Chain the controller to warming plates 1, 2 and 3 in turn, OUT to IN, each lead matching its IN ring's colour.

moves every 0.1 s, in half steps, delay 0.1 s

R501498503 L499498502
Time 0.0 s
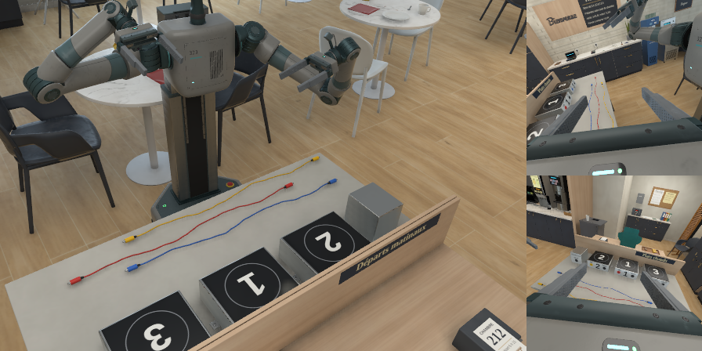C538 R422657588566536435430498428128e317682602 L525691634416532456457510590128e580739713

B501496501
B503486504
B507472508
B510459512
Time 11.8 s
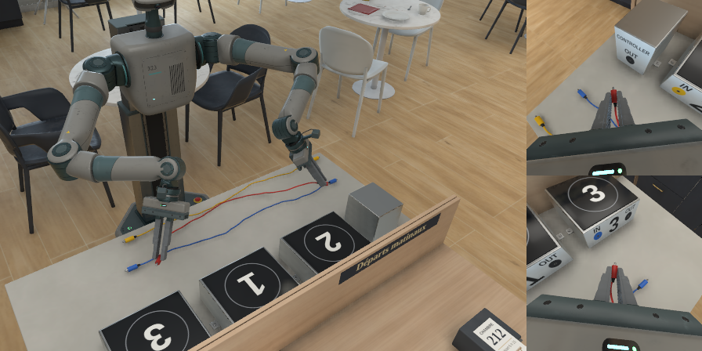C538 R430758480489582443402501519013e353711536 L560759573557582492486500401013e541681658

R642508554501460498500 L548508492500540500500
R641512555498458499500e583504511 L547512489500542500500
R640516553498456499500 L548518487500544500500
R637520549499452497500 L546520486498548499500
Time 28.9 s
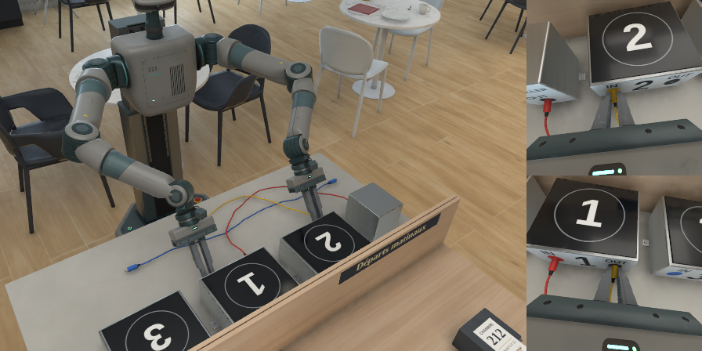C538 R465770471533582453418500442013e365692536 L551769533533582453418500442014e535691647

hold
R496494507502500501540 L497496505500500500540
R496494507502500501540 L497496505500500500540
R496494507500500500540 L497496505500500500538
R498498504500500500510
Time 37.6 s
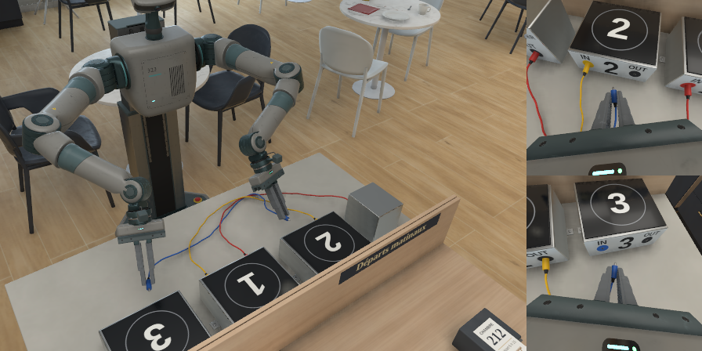C538 R423764460516582445404500471013e338687535 L521764531540582459441489420013e524687636

R525516475498454499500 L489520444496544503500
R526510478498460499500 L499514456496538503500
R523506478498474499500 L506510464496528503500
R520506479500484500500 L512506470
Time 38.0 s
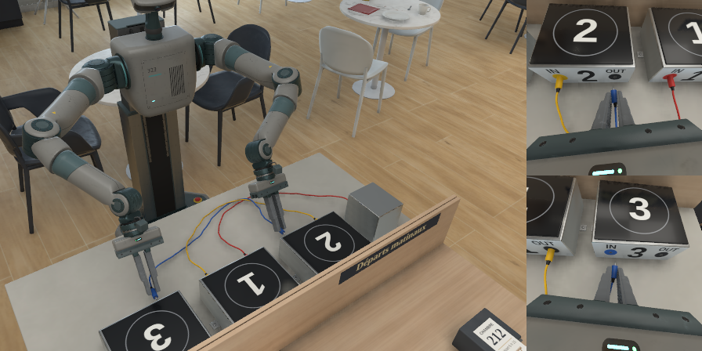C538 R428768455531582452416500446013e338691535 L518768519526581448422486439013e523692634

R515502485 L510504481
hold
hold
hold
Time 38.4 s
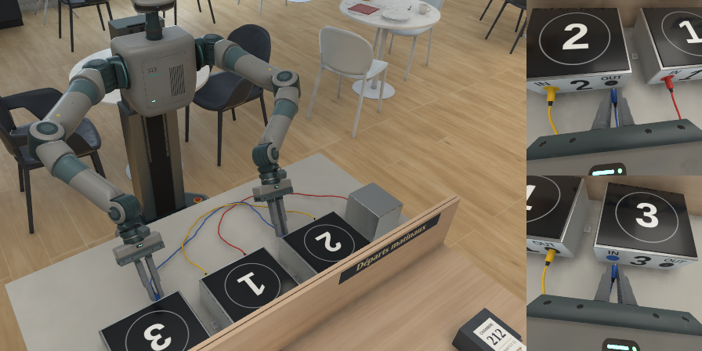C538 R430769452533582454418501442013e341692535 L520769516523581447419485443014e522693633

hold
hold
hold
L503498504
hold
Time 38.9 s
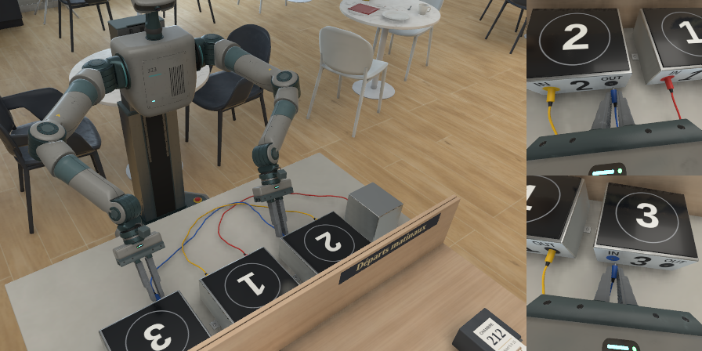C538 R430769452533582454418500442013e341693535 L520769516523581446419485443014e522693633

hold
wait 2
R505496507 L501498507
R509498512 L501498510
R512498511e517498498 L503498506
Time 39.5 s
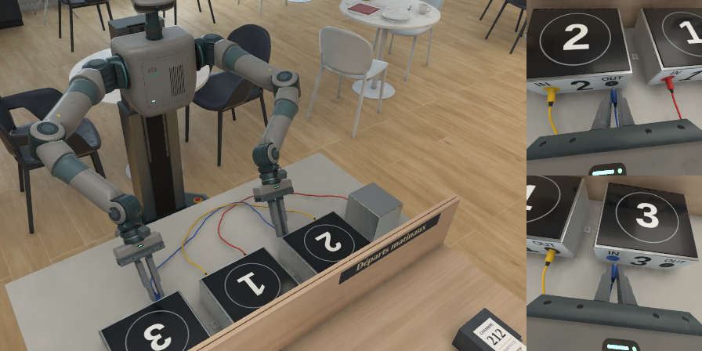C538 R430769452533582454418501442013e341692535 L520769516523581447419485443014e523693634

R510498507 L506498501
R508496502 L508498493
R505496498 L507498490
R505498496 L508498489
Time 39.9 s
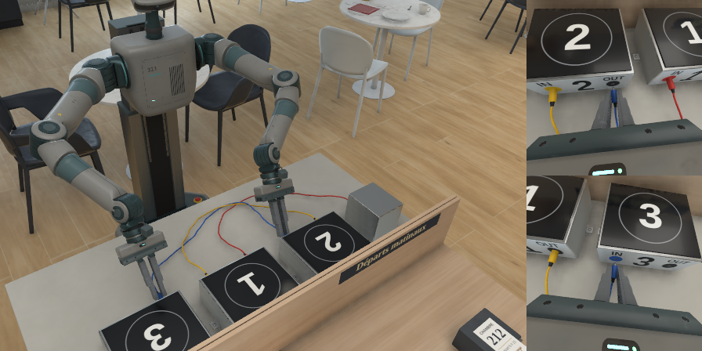C538 R432769453533582454418500442013e343692535 L521769516523581447419485443014e522693633

R505496496 L508498489
R504496497 L511498488
R505496498 L514496487
R507496495 L516496483
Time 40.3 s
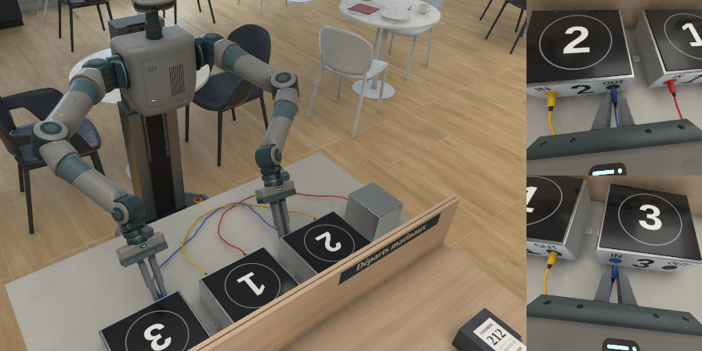C538 R432769452533582454418500442013e344692535 L522769514523582447419485443013e521694632

R510498490 L517498482
R513498484 L517498482
R514500483 L517498482
R514500483 L515498485
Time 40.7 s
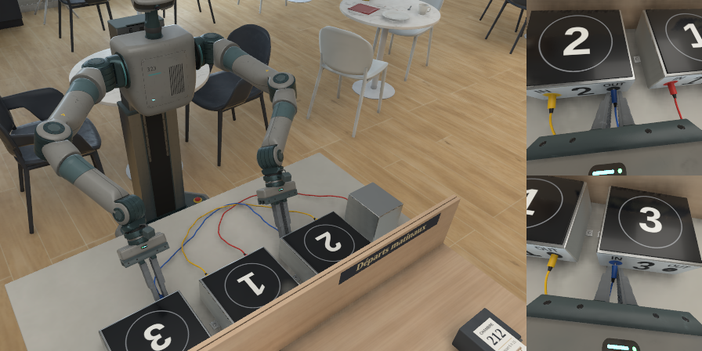C538 R433769451533582454418500442013e346693535 L523769513522583448419485443013e519695631

R515496481 L508498493
R515496481
R515496481
R507496490 L504498497
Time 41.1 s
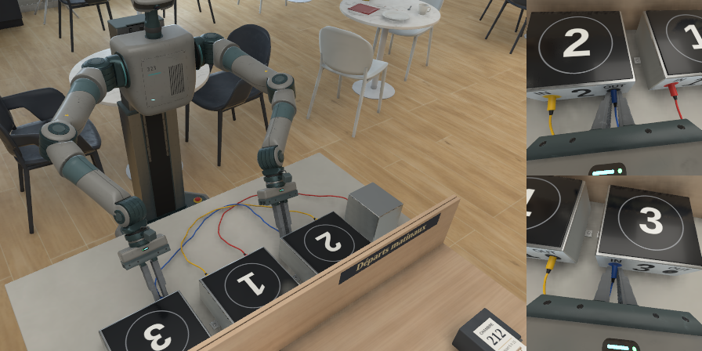C538 R434769449532583455418501442013e350694535 L523769512522582448419486443013e519695630

R502496501 L502498501
R500496504 L498498504
R499496506 L497498505
R499496506
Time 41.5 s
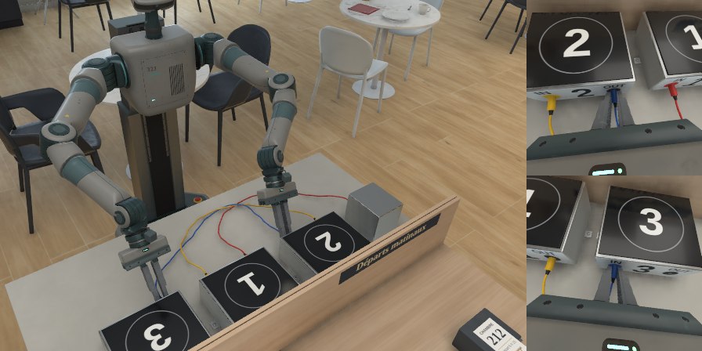C538 R434769449533583454418500442013e348693534 L523769512523582447419485443013e520695631

L499498506
hold
hold
hold
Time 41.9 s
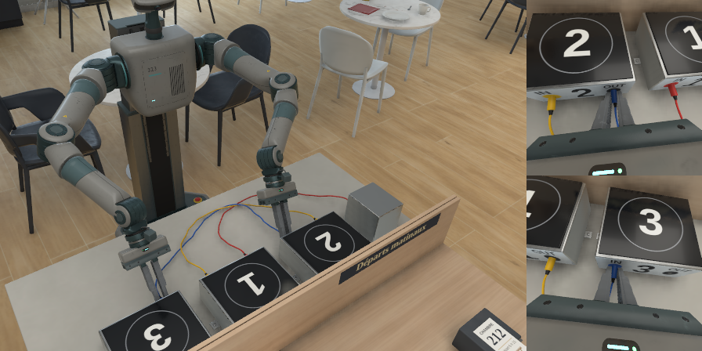C538 R434769449533582454418500442013e347693534 L523769512523581446419485443013e521695631

hold
R499496506500500500540 L499498506500500500540
R499496506500500500540 L499498506500500500540
R499496506500500500540 L499496506500500500538
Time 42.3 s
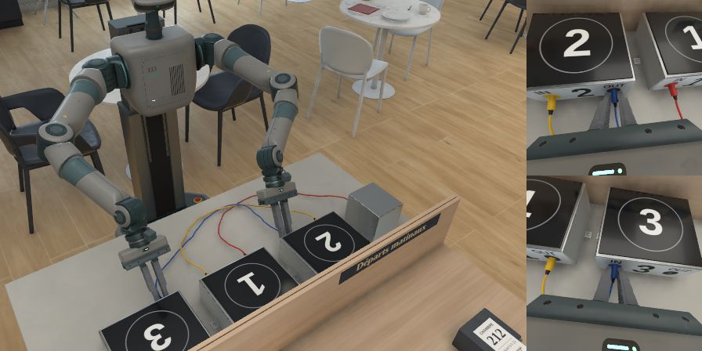C538 R434769450533582454418500442031e347693535 L523769513523581446419485443034e521695632

R500496504500500500510
R500494504 L500494504
R496482512 L496484512
R490466519 L491468520
